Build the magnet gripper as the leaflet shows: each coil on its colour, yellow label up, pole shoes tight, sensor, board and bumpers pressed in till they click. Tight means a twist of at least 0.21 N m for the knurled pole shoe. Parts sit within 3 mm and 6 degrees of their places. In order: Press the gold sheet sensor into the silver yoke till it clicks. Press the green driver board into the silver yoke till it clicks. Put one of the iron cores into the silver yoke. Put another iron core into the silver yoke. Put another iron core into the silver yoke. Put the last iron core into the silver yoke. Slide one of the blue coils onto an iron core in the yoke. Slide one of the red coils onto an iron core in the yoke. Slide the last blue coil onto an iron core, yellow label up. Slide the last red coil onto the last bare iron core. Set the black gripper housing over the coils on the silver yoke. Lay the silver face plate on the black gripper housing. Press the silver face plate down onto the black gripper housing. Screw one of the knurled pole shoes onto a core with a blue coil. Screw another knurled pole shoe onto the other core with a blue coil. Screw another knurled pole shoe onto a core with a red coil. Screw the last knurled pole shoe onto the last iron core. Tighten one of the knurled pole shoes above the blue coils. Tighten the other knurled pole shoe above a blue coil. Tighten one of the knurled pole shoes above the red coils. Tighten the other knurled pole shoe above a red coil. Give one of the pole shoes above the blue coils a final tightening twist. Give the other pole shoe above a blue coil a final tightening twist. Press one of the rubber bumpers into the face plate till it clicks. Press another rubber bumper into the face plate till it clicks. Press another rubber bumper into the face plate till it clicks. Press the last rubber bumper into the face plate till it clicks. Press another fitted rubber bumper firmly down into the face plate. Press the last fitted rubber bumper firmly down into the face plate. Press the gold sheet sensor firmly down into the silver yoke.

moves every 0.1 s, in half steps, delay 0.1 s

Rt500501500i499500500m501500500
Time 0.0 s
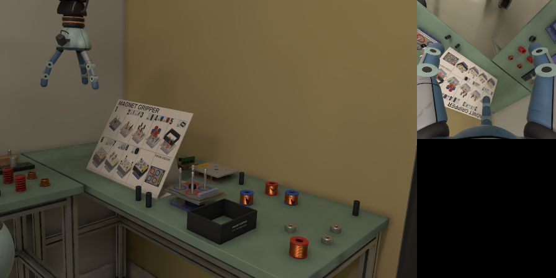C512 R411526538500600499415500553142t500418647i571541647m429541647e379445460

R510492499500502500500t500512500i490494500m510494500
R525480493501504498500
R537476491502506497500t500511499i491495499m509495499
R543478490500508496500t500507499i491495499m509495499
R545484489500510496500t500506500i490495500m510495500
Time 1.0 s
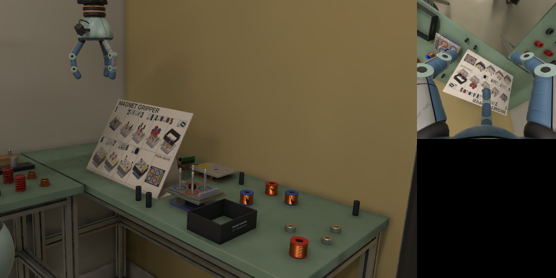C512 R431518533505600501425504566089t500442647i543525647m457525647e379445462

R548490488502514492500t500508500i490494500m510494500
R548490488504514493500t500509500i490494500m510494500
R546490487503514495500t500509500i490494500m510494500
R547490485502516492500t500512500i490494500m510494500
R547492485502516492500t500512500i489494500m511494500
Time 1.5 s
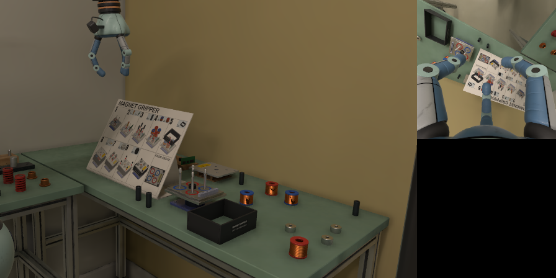C512 R444515530511599502435506576058t500456647i529517647m471517647e380445464

R546492484504516493500t500512500i491495500m509495500
R547490485504516493500t500512500i495497500m505497500
R546490487504516493500t500512500i497498500m503498500
R546490484504516493500t500503499i495497498m505497498
R545490482504516493500t500511495i482490491m518490491
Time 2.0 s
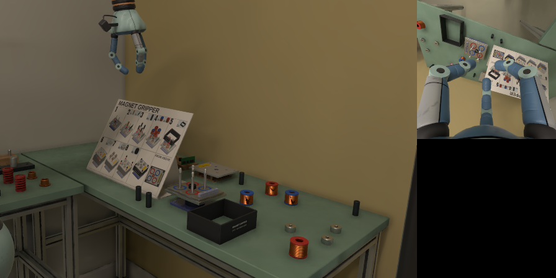C512 R457513526517598504447506585033t500473646i520512647m480512647e382446466

R545490482504516493500t500505499i494497498m506497498
R545492482505516491500t500515495i486492492m514492492
R545492482507518492500t500499503i510505505m490505505
R543490481506518494500
R544490479504516493500m488507506
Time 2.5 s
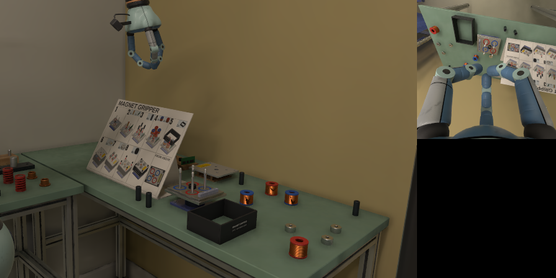C512 R470510521524597505462504592019t500480645i514508645m486508645e384446467

R544490479504514493500
R544490479506516494500
R544490479506516494500i501501500
R542490478506514494500
R543490476506514494500
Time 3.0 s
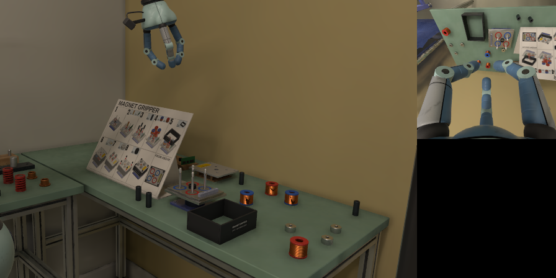C512 R482507515530595507476501597030t500477647i520511647m480512647e388447469

R543492476506514494500
R543492476506514494500
R542490475506512494500
R542492475506512494500
R542492475506512494500
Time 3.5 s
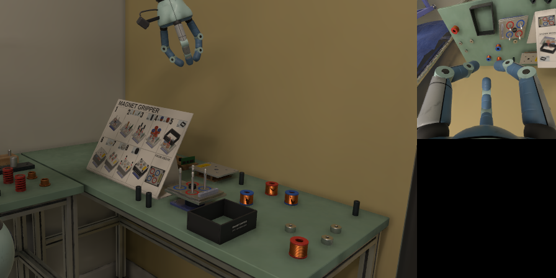C512 R494505509535593508488496599030t500477647i520512647m480512647e392448470

R543492476505512496500
R543494476505510496500
R544498474505508496500
R542502475504508498500
R538510478504506498500
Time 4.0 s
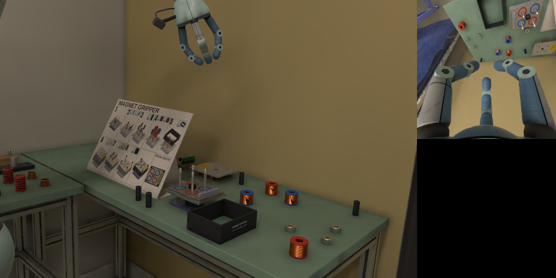C512 R506504502539592509497492600030t500477647i520512647m480512647e399449470

R527510485
R513504493501502498500
hold
hold
hold
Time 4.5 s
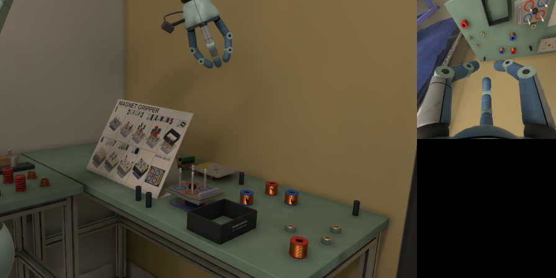C512 R510505500540591509499490600030t500477647i520512647m480512647e401450470

B504499498
B514498494
B527496488
R505504507 B539494483
B549493478
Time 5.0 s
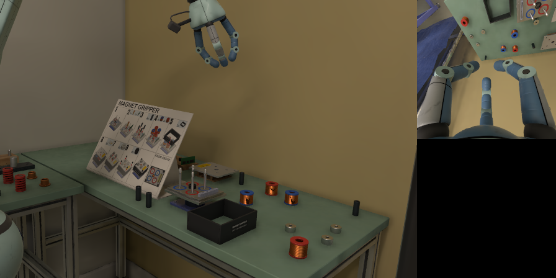C512 R517505503540591508502490600030t500477647i520512647m480512647e409450477

B556491475
B560490473
B561490473
B558491474
B551492477
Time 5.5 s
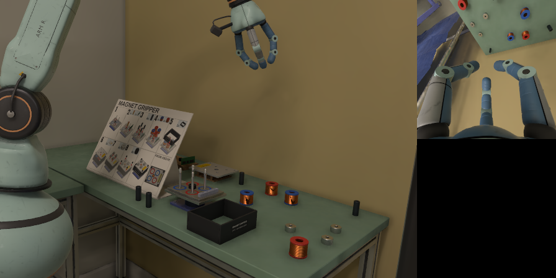C512 R542505513540591504511490599030t500477647i520512647m480512647e428450494

B542493480
B532495485
B520497491
hold
hold
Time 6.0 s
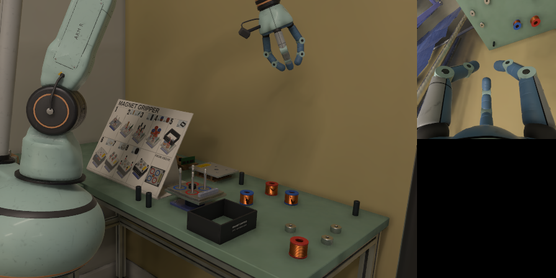C512 R557506518540591502517491598030t500477647i520512647m480512647e445450507

hold
hold
hold
hold
hold
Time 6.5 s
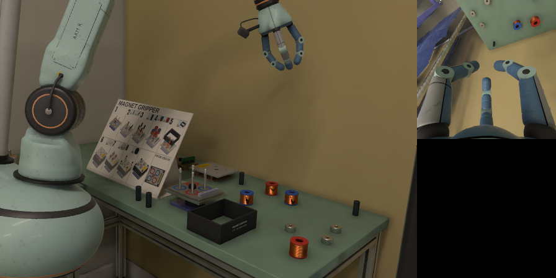C512 R556505517541591502517491598030t500477647i520512647m480512647e444450507

R495498504
R482496529499498502500
R466496556498496503500
R453506575498496503500
R448518583497494505500
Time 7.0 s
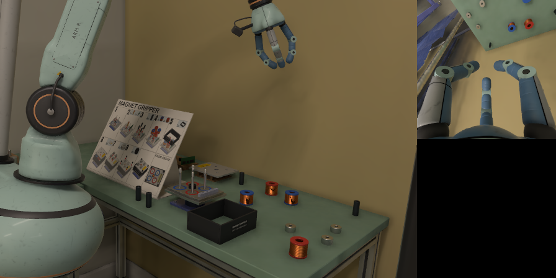C512 R549505527539592502515492599030t500477647i520512647m480512647e440449508

R448524583498492508500
R447526585498490508500
R447526585498490508500
R448526583497490510500
R447528585497488510500
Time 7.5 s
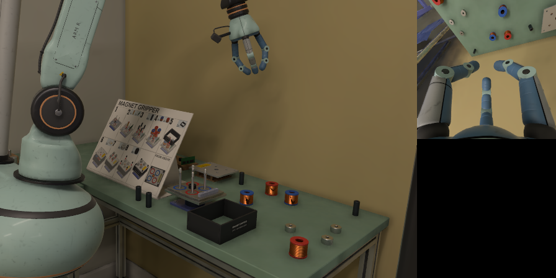C512 R536511548534594501508496600030t500477647i520512647m480512647e436448511

R448528583497488510500
R447526585499488511500
R447526585498488512500
R448528583498488512500
R450528584499488511500
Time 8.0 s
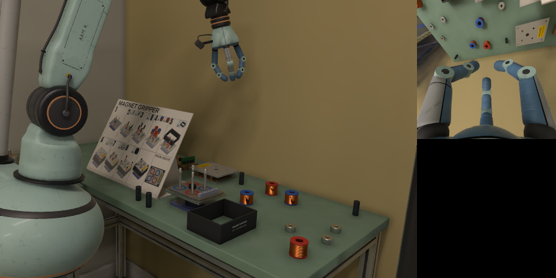C512 R520520573524597501496500600030t500477647i520512647m480512647e439450518

R448528583499486511500
R447526585499486511500
R448526583499488511500
R448528583499488511500
R448528583499488511500
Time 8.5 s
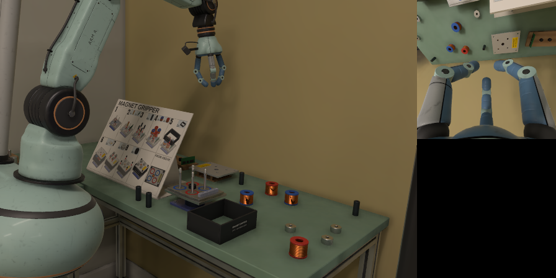C512 R507526594515599500485502599030t500477647i520512647m480512647e442454526

R448528583499488511500
R448526583501488510500
R448526583501488510500
R448528583500490509500
R448530583501490507500
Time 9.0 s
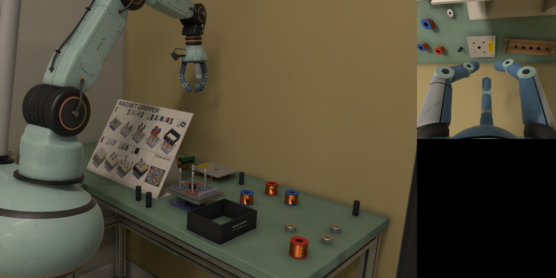C512 R491534619506600500473502596030t500477647i520512647m480512647e445464544

R448530583501490507500
R450532580501492507500
R454540573502494505500
R463540557502496504500
R478526531
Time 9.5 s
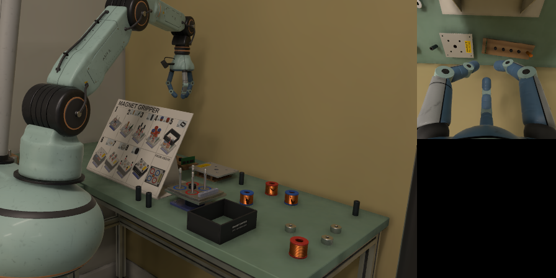C512 R478544640500600500467500594030t500477647i520512647m480512647e444477560

R492508509
hold
hold
hold
B509498500
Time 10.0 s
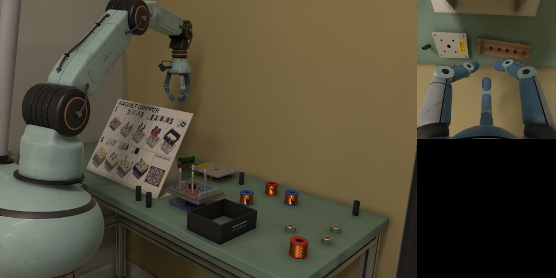C512 R477545641500600500466500594030t500477647i520512647m480512647e444477560

B524495500
B535493500
R512508507 B536493500
B526495500
hold
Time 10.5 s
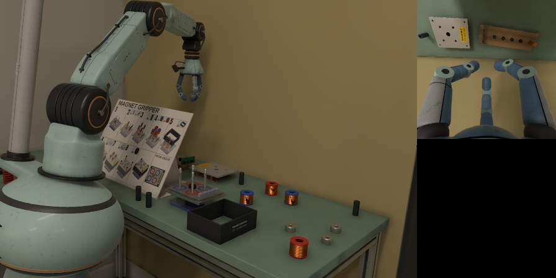C512 R491546651500600500466500594030t500477647i520512647m480512647e457477569

hold
hold
hold
hold
hold
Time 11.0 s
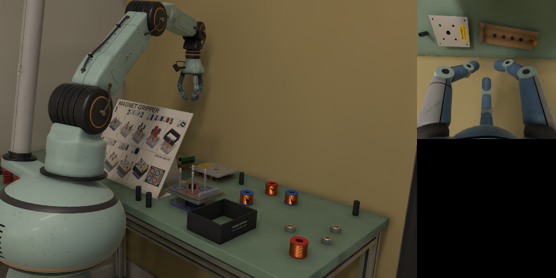C512 R489545650500600500466500594030t500477647i520512647m480512647e456477569

hold
hold
hold
R483504518500502500500
R462512534503506499500
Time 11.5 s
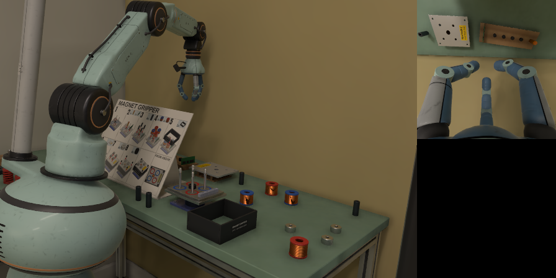C512 R488545651500600501467500594030t500477647i520512647m480512647e456478570

R445530549504510498500
R438546557504514498500
R433556561505520498500
R433560561508522498500
R433558561509522496500
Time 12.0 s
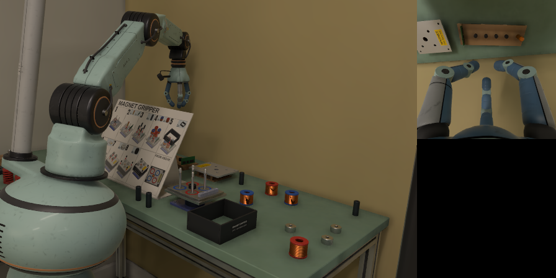C512 R473556665503600504480497598030t500477647i520512647m480512647e451485578

R431560562511524497500
R432562563510522499500
R436566560508520498500
R443572553507516499500
R453574542507512499500
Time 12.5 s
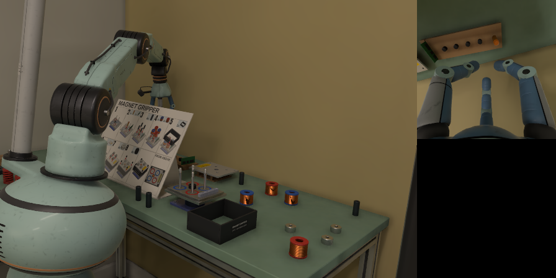C512 R455574681507599510500490600030t500477647i520512647m480512647e442499588

R475568525
R492560509
R501534503
R500512500
R501502498
